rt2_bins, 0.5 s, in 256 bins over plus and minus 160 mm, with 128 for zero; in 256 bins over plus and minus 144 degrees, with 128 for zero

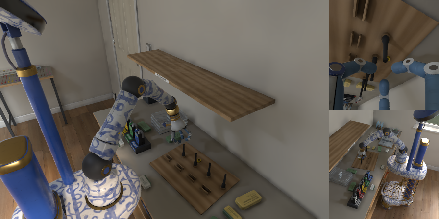R 564 123 137, 16 -31 -94, 99 5 15, 30, tips 0 -23 132, 20 11 133, -20 12 133. Base. Camera 2 -629 915, 43 74 -51, 86 -52 -2

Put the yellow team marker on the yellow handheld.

0 164 70 87 126 129 106 202 128 128 128 128 128 128 128 128 128 128 128 128
